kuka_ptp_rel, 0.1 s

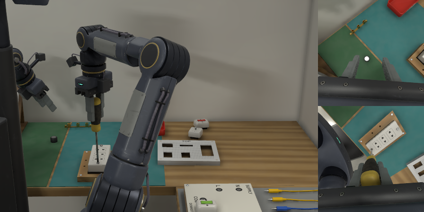R joints -15 22 38 90 -25 90 161, 350 -17 204, -1 0 -100, 97 -25 -1, 29. L joints 64 23 79 102 139 -49 -3, 511 240 145, 49 -25 -84, -45 -89 0, 50. Torso joints 394. Base. Camera -839 -609 726, 89 30 -35, 32 -95 0

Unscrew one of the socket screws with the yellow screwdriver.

R: PTP_REL {A1 1.03, A2 0.50, A3 1.61, A4 -0.01, A5 -0.86, A6 0.39, A7 -10.43}
R: GRIP(0.0)
L: PTP_REL {A1 -0.10, A2 0.03, A3 -0.06, A4 -0.04, A5 -0.03, A6 -0.04, A7 0.03}
